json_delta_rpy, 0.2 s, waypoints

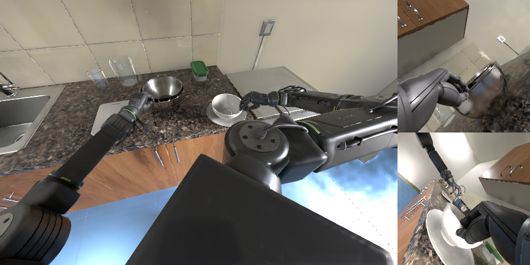R 163 -575 68, 61 16 -78, 69 39 61, 0, tips 14 32 104, 18 42 105, 4 39 105, -11 40 103, -22 41 91. L 517 -362 101, 24 -68 -69, -22 66 -72, 0, tips 13 -42 102, 20 -51 104, 3 -52 104, -10 -53 102, -23 -50 92. Camera 91 -69 482, 32 -53 -78, -86 -52 0

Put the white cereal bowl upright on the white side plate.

{"right": {"position": {"x": -0.2, "y": -0.2, "z": 1.0}, "rotation": {"roll": 0.1, "pitch": 0.1, "yaw": 0.0}, "thumb": {"thumb_x": -4.0, "thumb_y": 16.0, "thumb_z": -7.0}, "index": {"index_x": -1.0, "index_y": -14.0, "index_z": -7.0}, "middle": {"middle_x": 0.0, "middle_y": -6.0, "middle_z": -4.0}, "ring": {"ring_x": 1.0, "ring_y": -3.0, "ring_z": -1.0}, "little": {"little_x": 0.6, "little_y": -0.6, "little_z": -0.2}}, "left": {"position": {"x": 0.0, "y": 0.3, "z": 0.3}, "rotation": {"roll": -0.2, "pitch": 0.9, "yaw": 0.5}, "thumb": {"thumb_x": 3.0, "thumb_y": -13.0, "thumb_z": -7.0}, "index": {"index_x": -2.0, "index_y": 8.0, "index_z": -3.0}, "middle": {"middle_x": 0.0, "middle_y": 4.0, "middle_z": -2.0}, "ring": {"ring_x": 0.0, "ring_y": 2.0, "ring_z": -1.0}, "little": {"little_x": 0.0, "little_y": -0.9, "little_z": 0.0}}}
